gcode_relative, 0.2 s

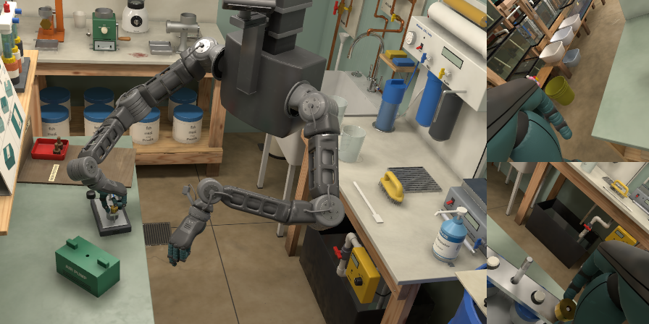R 494 -194 102, -1 -1 -100, -94 34 0, 15, tips 15 26 124, 15 68 125, 6 43 74, -10 40 66. L 553 202 188, 1 1 -100, -98 -18 -1, 16, tips 15 -25 124, 15 -69 126, 7 -43 74, -10 -40 66. Base. Camera 1422 1078 1342, -66 -52 -54, -68 73 12

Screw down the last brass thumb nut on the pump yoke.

T1 G91 G1 X0.0 Y-0.1 Z0.9 A0.0 B0.0 C0.0 S11.2
T1 M100 (thumb) 1.0 3.6 0.0
T1 M100 (index) 0.1 -3.4 0.1
T2 G91 G1 X0.0 Y0.0 Z0.0 A0.0 B0.0 C0.0 S15.4
